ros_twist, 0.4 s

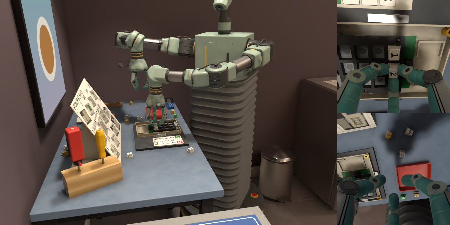R 377 -326 1048, 0 0 -100, -100 0 0, 31, tips 0 -23 147, 20 12 147, -20 12 146. L 458 -186 905, 4 -4 -100, 94 -33 5, 14, tips 0 15 147, 14 -8 147, -12 -7 146. Base. Camera 1542 537 1446, -80 -48 -35, -50 87 -4

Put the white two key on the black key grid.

right_twist: {linear: {x: -0.001, y: -0.001, z: 0.000}, angular: {x: 0.00, y: 0.00, z: 0.00}}
right_gripper: {position: 0.031}
right_thumb: {thumb_x: 0.000, thumb_y: 0.000, thumb_z: 0.000}
right_index: {index_x: 0.000, index_y: 0.000, index_z: 0.000}
right_middle: {middle_x: 0.000, middle_y: 0.000, middle_z: 0.000}
left_twist: {linear: {x: 0.000, y: 0.000, z: 0.000}, angular: {x: 0.00, y: 0.00, z: 0.00}}
left_gripper: {position: 0.022}
left_thumb: {thumb_x: 0.000, thumb_y: 0.020, thumb_z: 0.005}
left_index: {index_x: 0.021, index_y: -0.014, index_z: 0.006}
left_middle: {middle_x: -0.013, middle_y: -0.009, middle_z: 0.003}
cmd_vel: {linear: {x: 0.000, y: 0.000}, angular: {z: 0.000}}
